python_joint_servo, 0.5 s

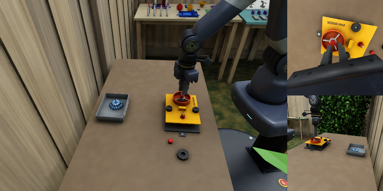R joints 8 29 107 0 44 -21, 419 -53 110, 0 0 -100, -22 98 0, 19. Torso joints 448. Base. Camera 671 557 617, -10 -76 -64, -99 14 -2
arm.servo_j([0.146, 0.508, 1.863, 0.000, 0.773, -0.364])
arm.gripper.move(0.019)
torso.move(0.448)
base.move(0.000, 0.000, 0.000)

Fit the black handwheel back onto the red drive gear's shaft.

arm.servo_j([-0.112, 0.576, 1.786, -0.001, 0.783, -0.369])
arm.gripper.move(0.055)
torso.move(0.449)
